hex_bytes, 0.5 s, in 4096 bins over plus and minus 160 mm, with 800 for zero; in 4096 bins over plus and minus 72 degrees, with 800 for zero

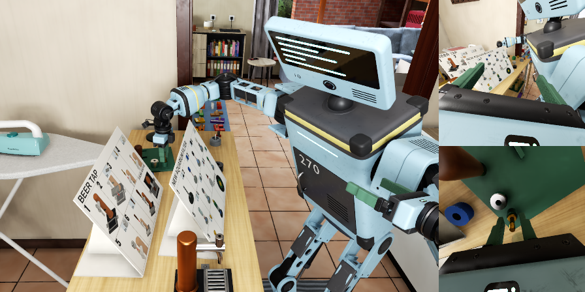R -201 731 1238, 0 100 1, 21 -1 98, 32. L 341 407 598, -50 7 86, 85 21 48, 110. Base. Camera 783, 2 48 88, 100 -4 0

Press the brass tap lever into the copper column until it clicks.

7FF802800800800800FFE800800800800800800000800800800
